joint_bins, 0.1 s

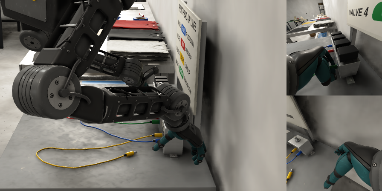R joints -52 14 3 132 22 -47 37, 237 -209 101, -3 53 -85, 89 -36 -26, 96, tips 15 -12 123, 21 106 124, 4 106 125, -13 107 122. L joints 14 34 -49 87 -12 -64 127, 528 271 31, 38 -20 -90, -47 -88 -1, 0, tips 13 -36 105, 19 -57 108, 6 -45 63, -10 -43 55. Torso joints 586. Base. Camera -559 -1109 666, 57 76 -32, 80 -60 2

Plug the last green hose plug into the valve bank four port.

128 128 128 128 128 128 128 255 128 128 128 128 128 128 128 128 128 128 128 128 128 127 128 128 128 128 128 1 128 128 128 128 128 128 128 128 128 128 128 128 128 128 128 128
